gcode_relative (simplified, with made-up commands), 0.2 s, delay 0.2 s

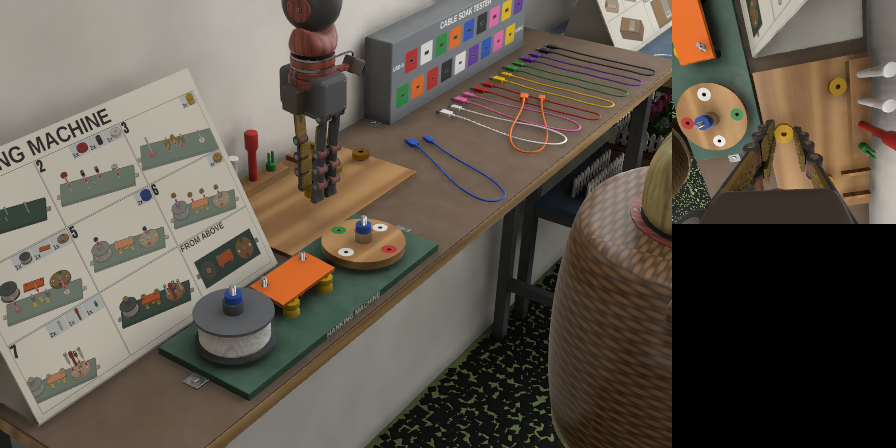R 580 76 72, 1 0 -100, 98 -18 1, 27. Base. Camera -178 1136 761, 48 -71 -51, -83 -56 0

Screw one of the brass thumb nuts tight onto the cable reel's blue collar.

G91 G1 X0.0 Y0.0 Z0.0 A0.0 B0.0 C0.0 S0.6
